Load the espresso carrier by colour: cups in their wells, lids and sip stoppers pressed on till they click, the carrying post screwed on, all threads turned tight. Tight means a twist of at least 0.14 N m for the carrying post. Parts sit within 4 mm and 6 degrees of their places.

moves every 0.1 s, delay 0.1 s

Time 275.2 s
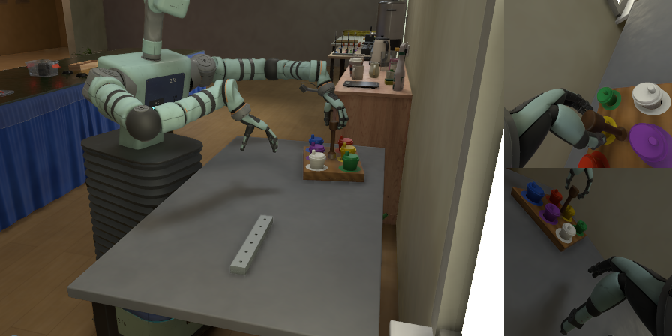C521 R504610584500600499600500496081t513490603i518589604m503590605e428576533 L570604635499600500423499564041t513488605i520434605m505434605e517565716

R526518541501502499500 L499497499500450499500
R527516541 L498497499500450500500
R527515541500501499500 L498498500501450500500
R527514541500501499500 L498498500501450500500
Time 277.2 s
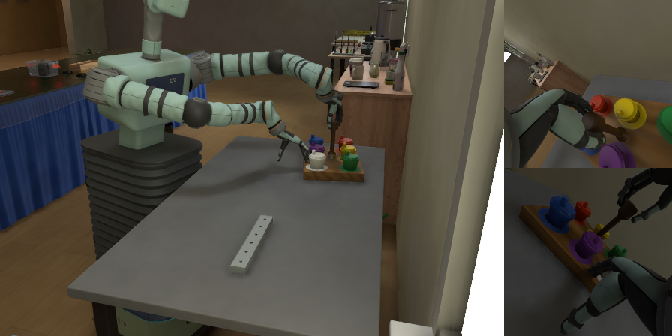C521 R534634627502600499600498491081t513490603i518589604m503590604e454580580 L570603635500600500440500420041t513488605i520434605m505434605e522555683

Rm500500502
hold
L499499499
hold
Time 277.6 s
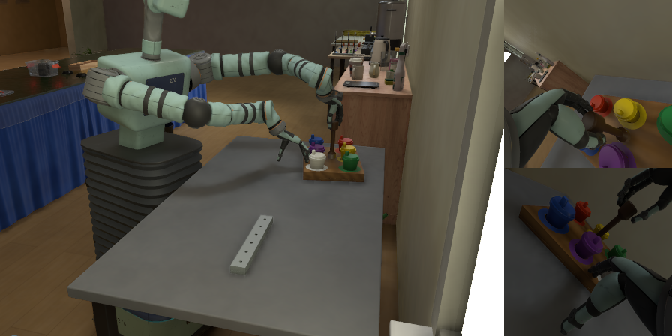C521 R534634627502600499600497491081t513490603i518589604m503590605e454580579 L570603635500600500440500420041t513488605i520434605m505434605e522555683

hold
Rm501500501
hold
Lt500494500i500506500m500505500
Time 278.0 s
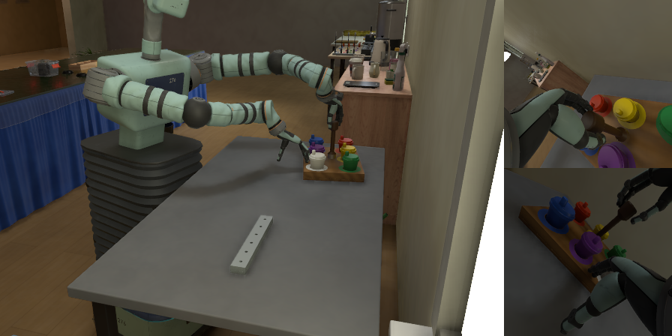C521 R534634627503600499600497491081t513490603i518589604m503590605e454580579 L570603635500600500440500420041t513488605i520434605m505434605e522555682

L499499500500501500500t500489500i500511500m500511500
L499499500500502500500t500488500i500512500m500512500e500498499
L499498500500502500500t500496499i500502499m500502499e499494500
L499498500500509500500t501488497i499504498m500503498e500498506
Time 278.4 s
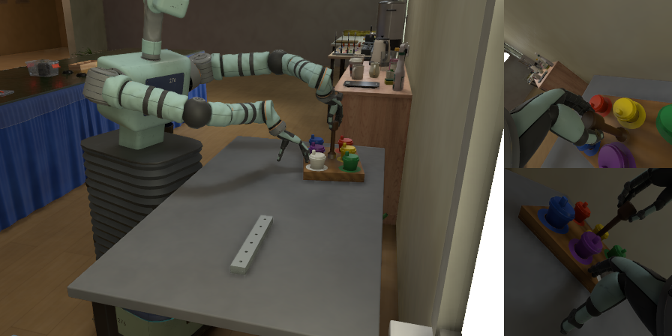C521 R534634627503600499600497491081t513490603i518589604m504589606e454580579 L570604635500600500439500420027t513481605i520441606m505441606e522554683

L499499499500520500500t502479493i499508497m500507496
L499498500500532500500t502477492i499511497m500510496
L500498500499542500500t502477492i499513497m500512496
Rm500501500 L500498500499547500500
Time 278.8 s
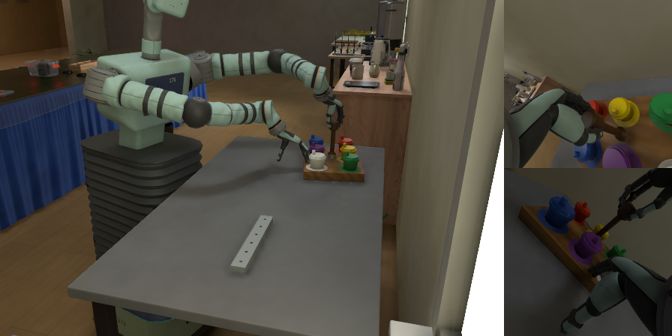C521 R534634627503600499600497491081t513490603i518589604m504589606e454580580 L570604635500600501419500441025t513479604i520441605m505441605e522555691

L500498500500549500500
L500498500500550500500
Rm501500500 L499498500499550500500
L499498500499550500500
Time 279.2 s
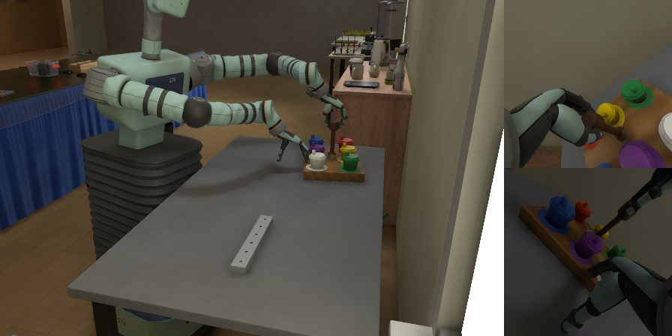C521 R534634627502600499600497491081t513490603i518589604m503590605e454580580 L570604635500600501401500511025t513479604i520442605m506441605e520560708

L500498499499550501500
L500498499499549501500
Rm501501501 L500498499499549500500
L500498499499550500500
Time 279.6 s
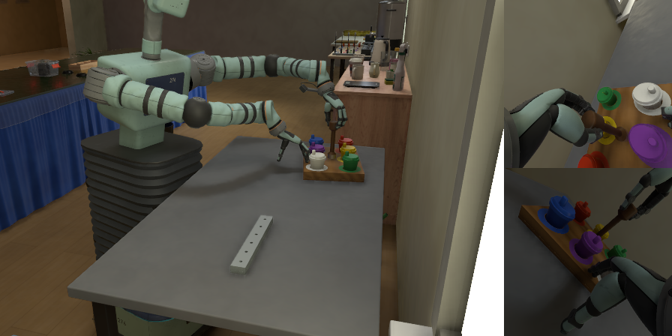C521 R534634627502600499600498491081t513490603i518589604m503590604e454580579 L570604635500600500436500577025t513479604i520442605m506442605e517563716

L499498499500550500500
L499497499500550500500
Rm500500502 L499497499500550500500
L499497499500546500500
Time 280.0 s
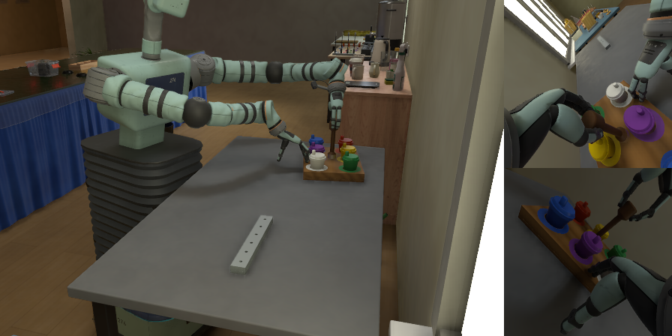C521 R534634627502600499600498491081t513490603i518589604m504590605e454580579 L570604635500600500506500600025t514480604i520442605m506442605e520569706

L499497499500538500500
L499497499500525500500
Rm501501501 L498497499501511500500
Rm501501500
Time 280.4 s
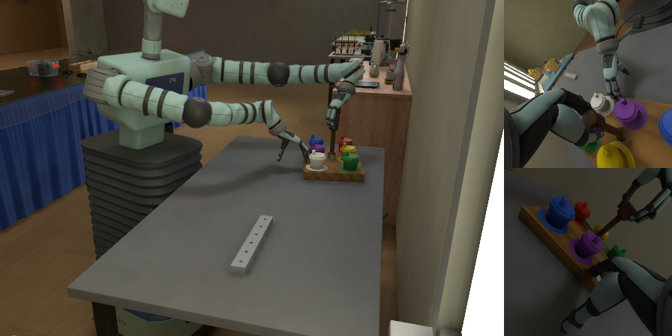C521 R534634627503600499600497491081t513490603i518589604m503589606e454580579 L570604635499600499559501581025t515479604i520441605m506442605e522566683

Lt499476492m499510497
hold
Lt499488497i499506498m500505498
L498497499500499500500t501500500i500501500m501500500
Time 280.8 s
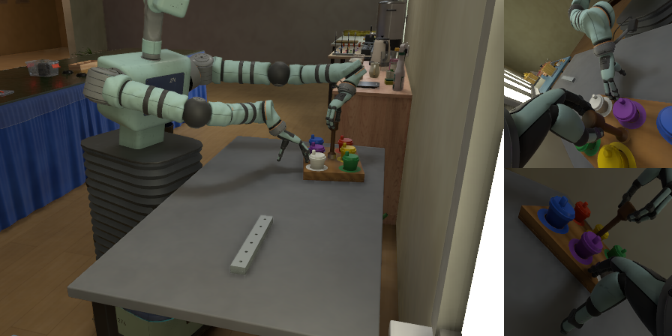C521 R534634627503600499600497491081t513490603i518589604m503589605e454580579 L570604635499600500560501580025t514479604i520441605m505442605e522566683

L498497499500498500500t500501500i500499500m501499500e500504498
Lt500501500i500498500m500498500
L498499500501492500500t500501500i500498500m500498500
L498499500501480500500t500502500i500497500m500497500
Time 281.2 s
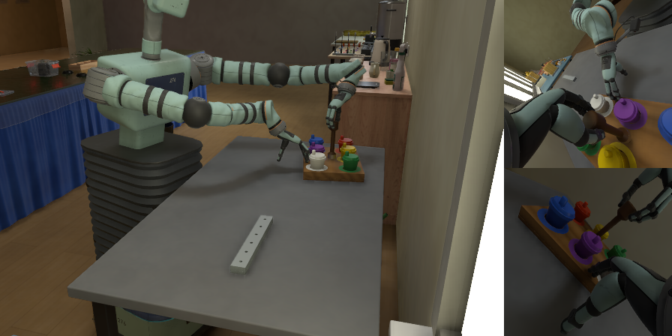C521 R534634627503600499600497491081t513490603i518589604m504590605e454580579 L570603635499600499559501581029t515482605i520440605m506440605e522567683

L499499501500468500500t499506499i500494500m500494500
Rm500501501 L499499501500458500500
L499499501500452500500t498504500
L499499500499450500500t499501500
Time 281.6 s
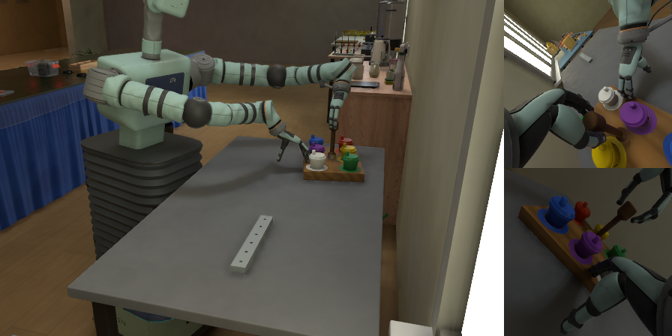C521 R534634627503600499600497491081t513490603i518589604m503590605e454580579 L570603635500600501517499599040t514487604i520435605m506435605e521571701

L499500499499450500500t499499500
L499500499500451500500
L499499499500451500500
L499499500499450500500
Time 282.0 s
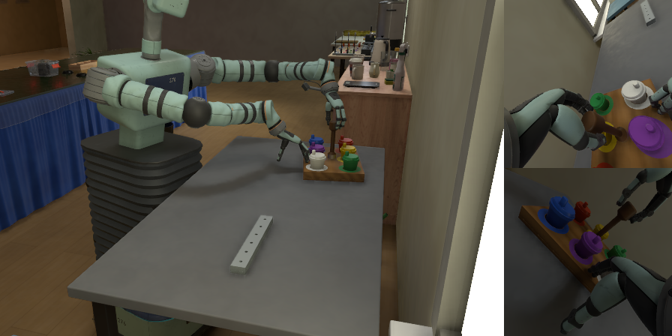C521 R534634627503600499600497491081t513490603i518589604m503590605e454580579 L570604635500600501437499577042t513488604i520433605m506434605e517566715

Rm500501500 L499499500499450500500
L500498499500450499500
L500498499501450499500
L500498499501450500500
